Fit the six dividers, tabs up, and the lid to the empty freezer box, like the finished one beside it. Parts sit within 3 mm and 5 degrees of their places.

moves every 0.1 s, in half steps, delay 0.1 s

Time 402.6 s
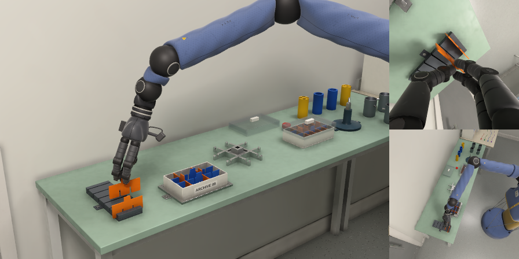C522 R446668589469591473483466407000t500493676i515509677m485507677e569557651

R583466547498556500500e565482567
R585482547498558500500e560488559
R585486547500560500500e555490550
R585488549500558498500e550488542
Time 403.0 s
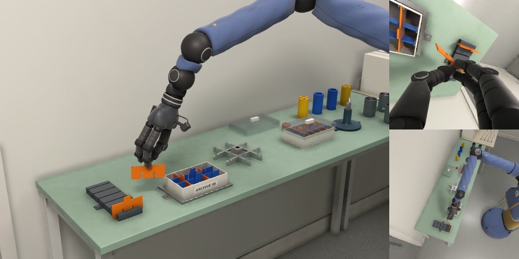C522 R464661600459590487446465424000t500493676i515509677m485507677e585551666

R585488549500558498500e543488533
R585488549500558498500e538484524
R585488549500558498500e532482518
R585490551500560498500e527480513
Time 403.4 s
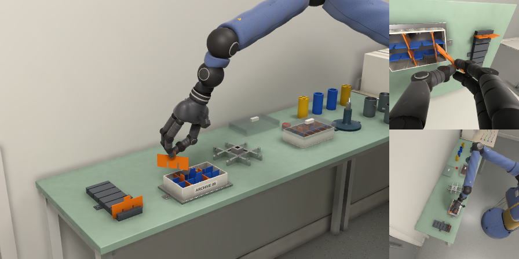C522 R483659612457590505419464454000t500493676i515509677m485507677e596547674

R583494549500560498500e521482508
R581502547500558498500e515488506
R579514547502554498500e508496503
R560530537502542498500e500508504
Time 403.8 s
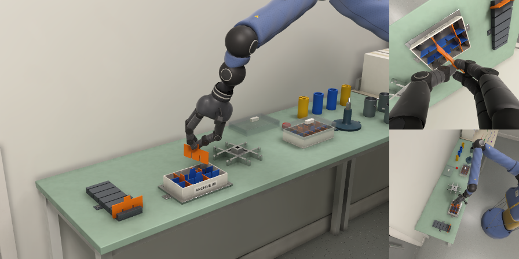C522 R501659623463590521407463494000t500493676i515509677m485507677e602543677

R540540522500526498500i500496499
R519538510500512496500
R508528503502506496500
R502512498502502498500i500495498
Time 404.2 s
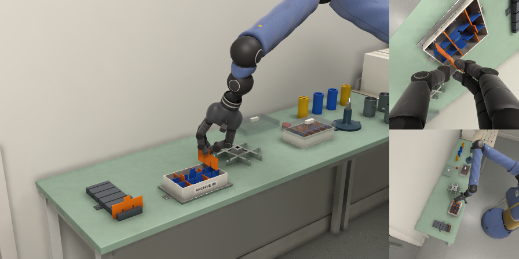C522 R509667628468591527407464510000t500493676i515509678m485507677e602546678

R502502496
hold
hold
hold
hold
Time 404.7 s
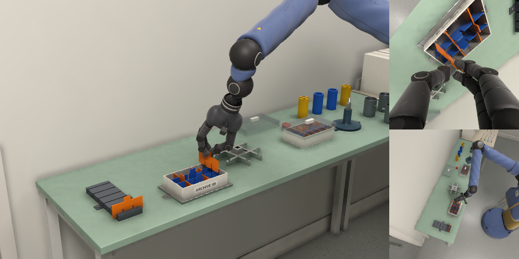C522 R509668628468591528407464510000t500493676i515509678m485507677e601547678

R498498496
hold
hold
R500496496
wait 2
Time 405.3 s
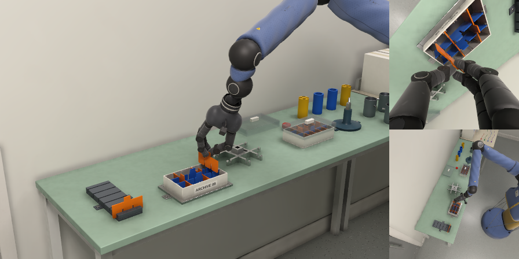C522 R509668628468591528407465510000t500493676i515509678m485507677e601547678

R500502500492500495500
R500504502487502493500
R500506502490502495500
R500508498
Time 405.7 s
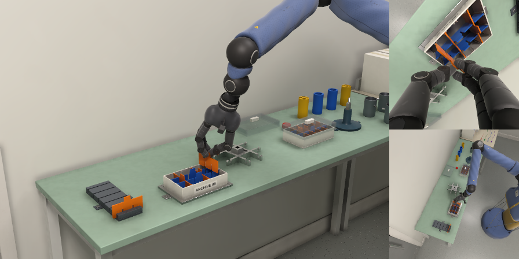C522 R509669628472593523406468513000t500493676i515509678m485507677e603548680

R496506500
R496502502
R500502500504500502500
R505504494508500505500e489498491
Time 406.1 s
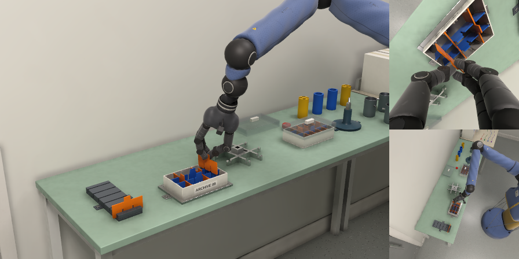C522 R508671629472593522406468513000t500493676i515509678m485507677e603550680

R505510490509500507500
R503514490508500505500
R505520492
R502522496
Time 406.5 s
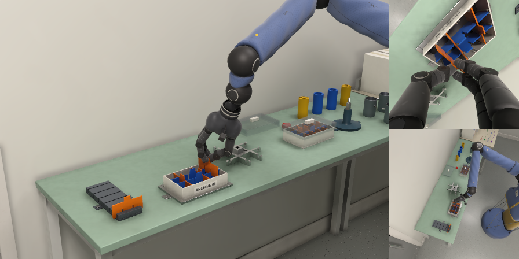C522 R509674628469591527407465511000t500493676i515509678m485507677e600550678

R502524496
R502524496
R500518496
R500512498
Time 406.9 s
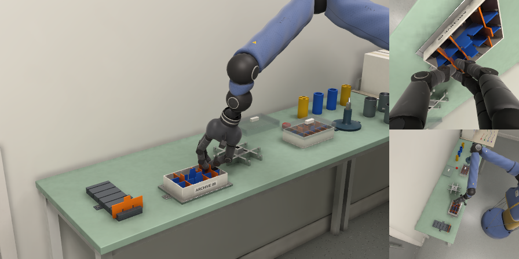C522 R509680628469591527407465511000t500493676i515509678m485507677e598554678

R502506498
hold
hold
R500498496i500495498
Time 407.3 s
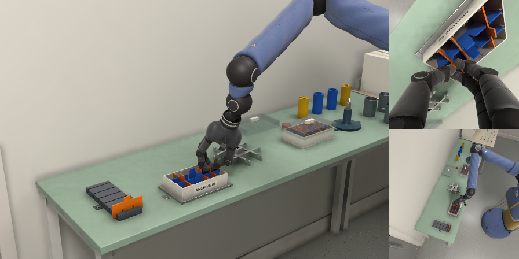C522 R509681628469591527407465511000t500493676i515509678m485507677e598555679

hold
Rt500502499i500496498m500499500
R500496498t500501500i500499500
R500494498t500499500i500501500m500501500
R500494498t500498500i500502500m500502500e504496502
